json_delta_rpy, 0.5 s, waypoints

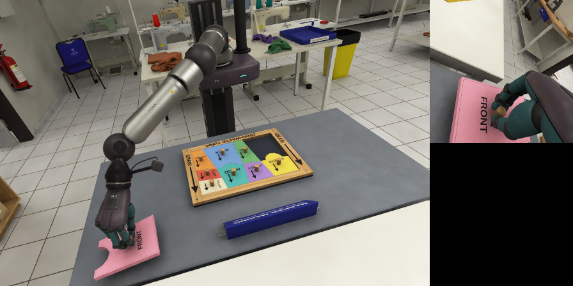R 713 -415 902, 7 -5 -100, 95 -29 8, 6, tips 15 36 124, 24 56 125, 7 59 125, -10 42 57, -22 42 52. Base. Camera 1116 -211 1431, -80 11 -59, 22 97 -12

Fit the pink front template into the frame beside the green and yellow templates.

{"arm": {"position": {"x": -56.2, "y": 87.8, "z": 36.8}, "rotation": {"roll": 0.3, "pitch": 0.3, "yaw": 15.6}, "grip": 0.00, "thumb": {"thumb_x": 0.1, "thumb_y": 6.3, "thumb_z": -1.9}, "index": {"index_x": -0.8, "index_y": -3.0, "index_z": -1.1}, "middle": {"middle_x": -0.3, "middle_y": -4.7, "middle_z": -2.1}, "ring": {"ring_x": 0.0, "ring_y": 0.3, "ring_z": -0.6}, "little": {"little_x": 0.4, "little_y": -0.1, "little_z": 0.3}}}
